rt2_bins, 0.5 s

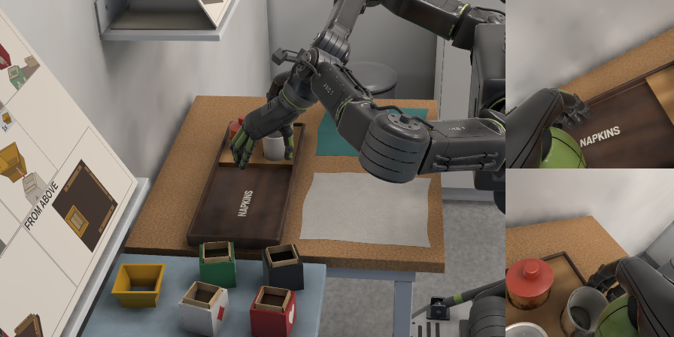R 506 -72 66, 22 15 -96, 57 -82 0, 51, tips 15 13 124, 22 78 125, 4 79 125, -12 72 122, -28 74 109. L 502 162 105, 2 -9 -100, -98 -18 -1, 73, tips 15 -3 124, 21 -90 126, 3 -91 125, -12 -91 122, -27 -91 109. Base. Camera 244 1559 937, 17 -84 -52, -98 -16 -6

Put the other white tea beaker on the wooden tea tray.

0 125 117 150 124 130 139 61 128 118 128 128 139 128 128 138 128 128 143 128 128 143 127 128 128 128 128 128 128 62 128 128 128 128 128 128 128 128 128 128 128 128 128 128 128 128 128 128
